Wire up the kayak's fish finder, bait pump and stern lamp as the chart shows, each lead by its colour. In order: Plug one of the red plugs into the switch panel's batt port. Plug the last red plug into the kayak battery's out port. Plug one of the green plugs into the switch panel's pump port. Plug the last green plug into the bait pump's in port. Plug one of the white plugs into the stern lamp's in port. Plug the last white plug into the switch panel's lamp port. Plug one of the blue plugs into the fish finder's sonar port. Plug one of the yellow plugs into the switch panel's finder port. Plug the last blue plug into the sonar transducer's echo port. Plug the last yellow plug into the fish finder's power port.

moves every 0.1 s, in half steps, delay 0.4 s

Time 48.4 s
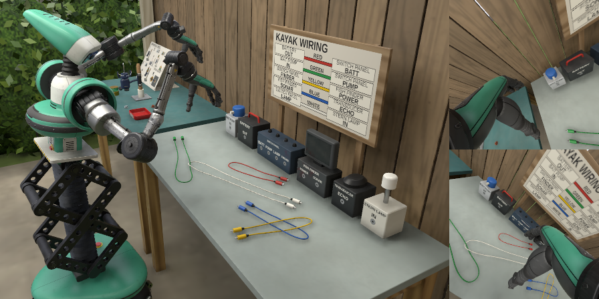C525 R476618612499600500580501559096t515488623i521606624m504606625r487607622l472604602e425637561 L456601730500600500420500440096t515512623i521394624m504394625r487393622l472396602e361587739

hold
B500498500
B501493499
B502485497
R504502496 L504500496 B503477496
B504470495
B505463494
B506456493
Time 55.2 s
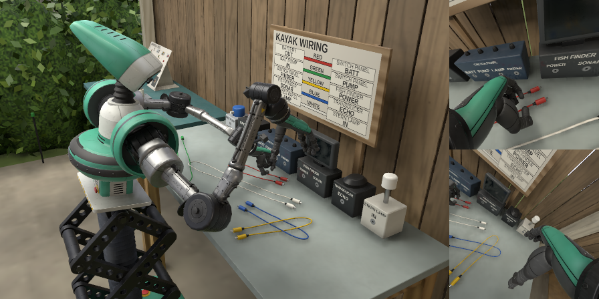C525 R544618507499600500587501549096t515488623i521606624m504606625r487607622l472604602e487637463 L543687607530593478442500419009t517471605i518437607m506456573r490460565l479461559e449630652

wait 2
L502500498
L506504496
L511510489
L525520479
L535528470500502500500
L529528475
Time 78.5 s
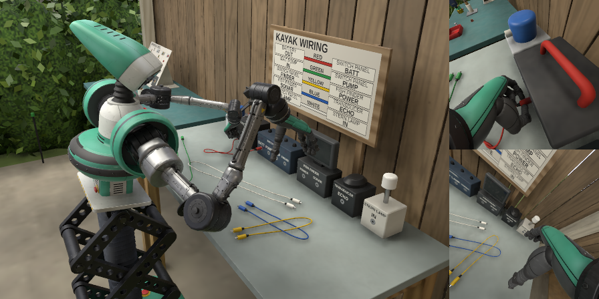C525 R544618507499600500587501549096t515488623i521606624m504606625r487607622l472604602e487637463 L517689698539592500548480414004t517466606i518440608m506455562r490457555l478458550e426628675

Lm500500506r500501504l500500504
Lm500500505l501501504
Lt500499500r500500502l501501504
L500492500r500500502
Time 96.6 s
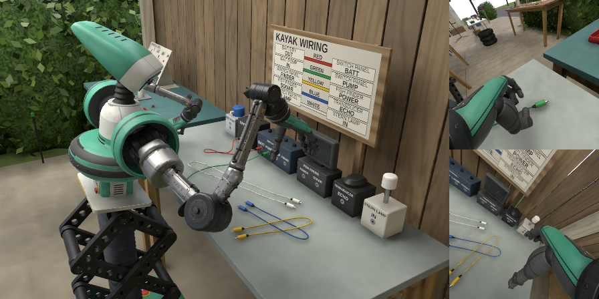C525 R544618507499600500587501549096t515488623i521606624m504606625r487607622l472604602e488637463 L434687707491593536597501523013t517472606i517433607m507456574r490460566l479461559e389612686

L498522502
L500520500
L500518500
L500512500
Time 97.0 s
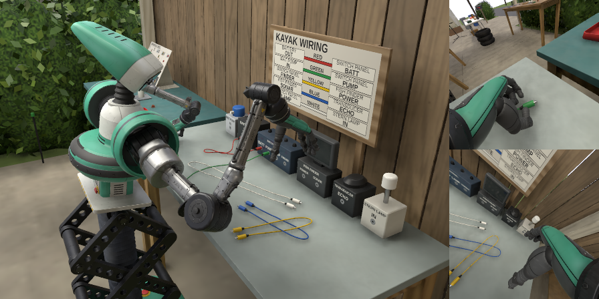C525 R544618507499600500587501549096t515488623i521606624m504606625r487607622l472604602e488637463 L432693714492593537598500521013t517472606i517433607m507456574r490460566l479461559e389614686

hold
L500502500
L500502500
hold
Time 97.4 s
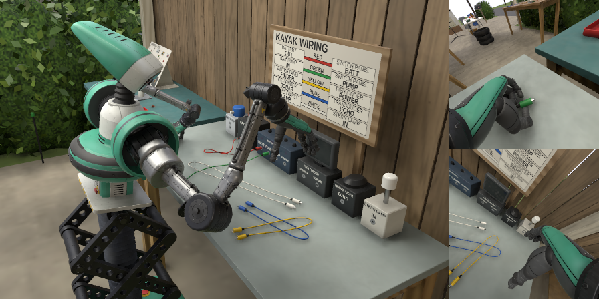C525 R544618507499600500587501549096t515488623i521606624m504606625r487607622l472604602e488637463 L432697714492593537598500521013t517472606i517433607m507456574r490460566l479461559e390615686

hold
Lt500496500i500505500
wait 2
Li501505500
Lt500499501
Lt500498500i501505500
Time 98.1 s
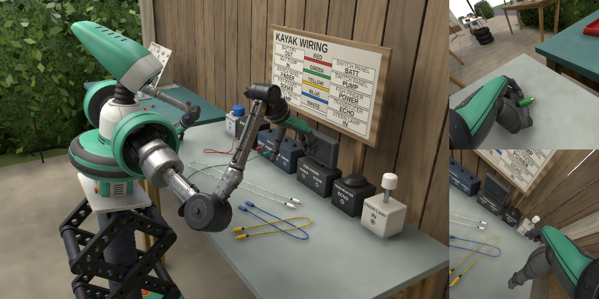C525 R544618507499600500587501549096t515488623i521606624m504606625r487607622l472604602e488637463 L432698714492593537598500521011t517472606i517434607m507456574r490460566l479461559e391615686

Lt500499500i499500500
Lt500493497i501507496m500500499r500500499l500500499
Lt502485492i503515491m500500497r500500497l500500497
Lt502482490i504517489
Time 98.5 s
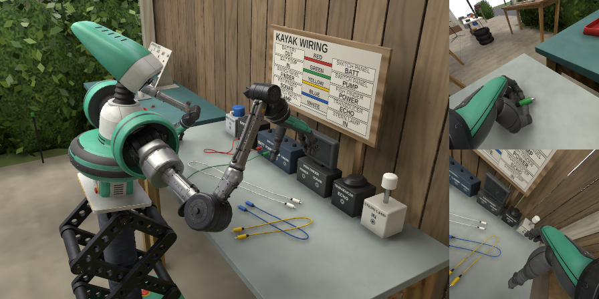C525 R544618507499600500587501549096t515488623i521606624m504606625r487607622l472604602e488637463 L432698714492593537598500521005t518468606i518440608m507456574r490460566l479461559e391615686

Lt502487494i503512493m500500497r500500497l501499497
Lt501490496i502510496m500500497r500500497
Lt501491496i502509496m500500497r500500497l501499498
Lm500500497r500500497l500500498
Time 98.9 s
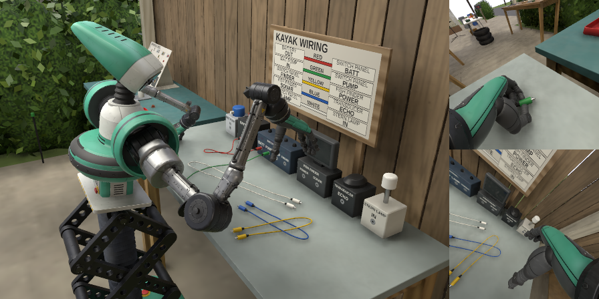C525 R544618507499600500587501549096t515488623i521606624m504606625r487607622l472604602e488637463 L432698714492593537598500521001t518466605i519443607m507456572r490460564l479461557e391615686

L500500500m500500497r500500497l500500498
Li501510495m500500497l500500498
L500494500m500500497r500499498l500499498
L500488500
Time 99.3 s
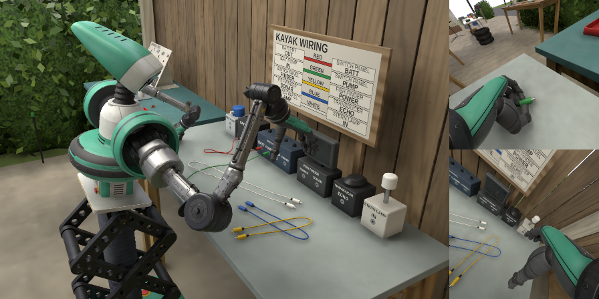C525 R544618507499600500587501549096t515488623i521606624m504606625r487607622l472604602e488637463 L432698714492593537598500521001t518466606i519442608m507456568r490460561l479460555e391615686

L500470500m500499498l500499499
L500452500500502500500i502510494r499499499
L508446502500508498500
L520454503500514498500
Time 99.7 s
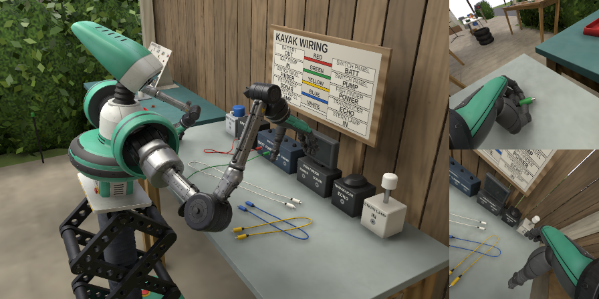C525 R544618507499600500587501549096t515488623i521606624m504606625r487607622l472604602e488637463 L432697714492593537598500521001t518466606i519442608m507456564r490459558l479459552e390615686

L544464508500530496500r500499499
L571472513500548492500
L589478516498562490500r500498499
L595482515498568490500t501490495i502511494e518480497
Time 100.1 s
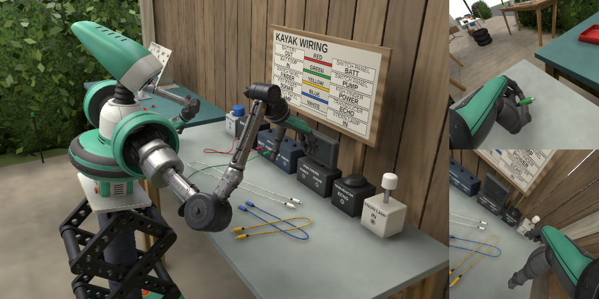C525 R544618507499600500587501549096t515488623i521606624m504606625r487607622l472604602e488637463 L433688714495593537598499517002t518466606i518442608m507455563r490459557l478459551e387613686

L597490515496570490500t501487493i503513492
L597496515496572490500t501485492i503515491
L597508515494572490500t502483490i504517489
L599510519494570490500t502481489i504519487
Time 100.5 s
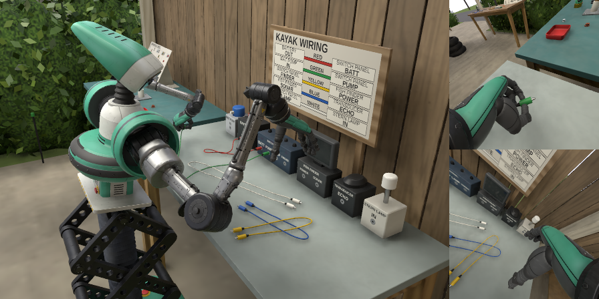C525 R544618507499600500587501549096t515488623i521606624m504606625r487607622l472604602e488637463 L448683717512593535598494483002t518466606i518442608m507455563r490457556l478459551e390611686

L593516517492566490500t503479487i505520485
L585518516492560492500i505520486
L561514511494546494500
L536508506498528496500
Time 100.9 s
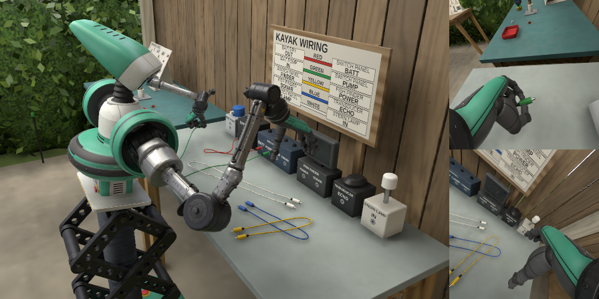C525 R544618507499600500587501549096t515488623i521606624m504606625r487607622l472604602e487637463 L469683720532593520578486439001t518465605i518443607m507455563r490457556l478458551e394609686

L514504503
L504502502500504498500t503480488
L500500500t502484491i503516490m500499499r500500499l500499499
Lt502488494i503512493m500499498r500499498
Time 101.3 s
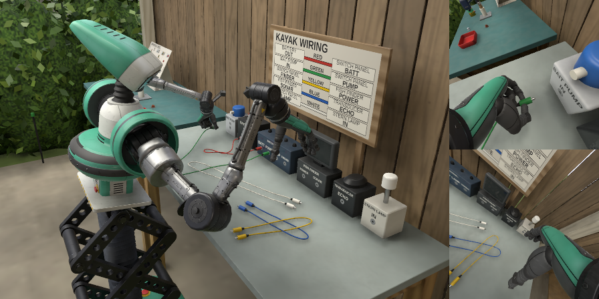C525 R544618507499600500587501549096t515488623i521606624m504606625r487607622l472604602e487637463 L484686722539592502550481416001t518465605i519443607m507455563r490457556l478458551e398610685

Lt501491496i502510495r500499499
hold
L502500502m500500501r500500501
L508504504500498500500
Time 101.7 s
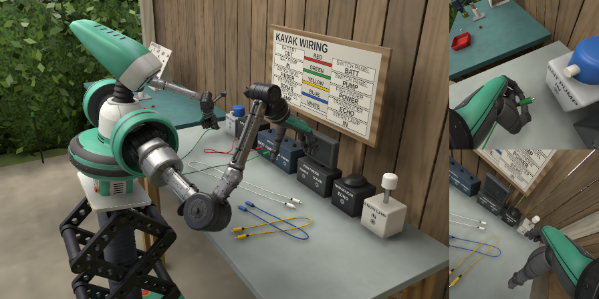C525 R544618507499600500587501549096t515488623i521606624m504606625r487607622l472604602e487637463 L485686722540592501547480414001t518465605i519443607m507455562r490457555l478458551e399610685

L518508509498496500500
L533514516498492502500
L541516520500492502500e563506487
L539510518500494502500t502490494i501511493r500501500l500501501
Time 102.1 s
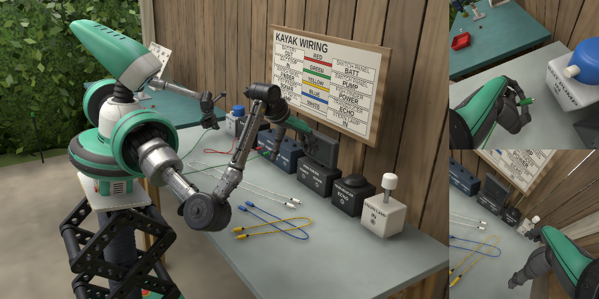C525 R544618507499600500587501549096t515488623i521606624m504606625r487607622l472604602e487637463 L485686722540591501547480414002t518466606i519443608m507454561r490456555l478457550e399610685

L531504515t502487493i502513492
L523500513500498500500
L519500511t501491495i502510494
L516500509
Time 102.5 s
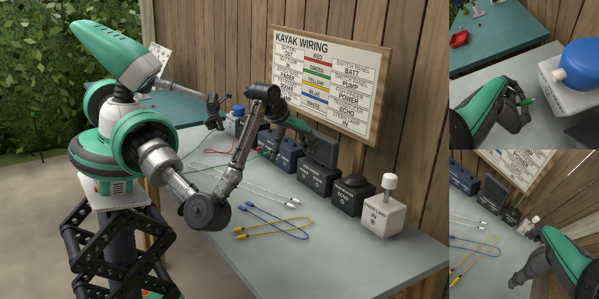C525 R544618507499600500587501549096t515488623i521606624m504606625r487607622l472604602e487637463 L492689726539592502551480417002t517466606i519443608m507454562r490456556l478458550e407612684

L514500507500498500500
L514500505500496500500
L516498507500492500500t502490495
L518500507500492502500t503487494i503513493
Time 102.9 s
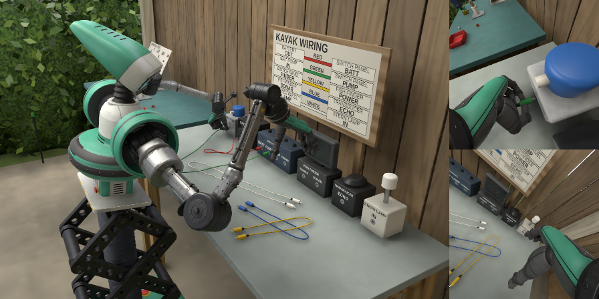C525 R544618507499600500587501549096t515488623i521606624m504606625r487607622l472604602e487637463 L497689728539592502552480417002t518466606i518443608m507454562r490457556l478458551e414613682

L520500507500494502500t503485493i503515491
L520500507t505483491i504517489
L516502507t505481489i504519487
L514500505t506479488i505520486
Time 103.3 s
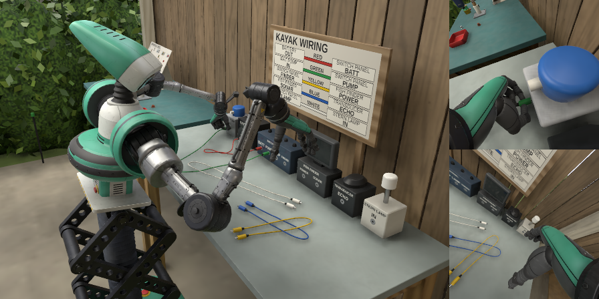C525 R544618507499600500587501549096t515488623i521606624m504606625r487607622l472604602e487637463 L499689729539592503555480419002t516465605i518442607m507454562r490457556l478458551e418614680

L514500505t505479488
hold
hold
L508500504500504498500
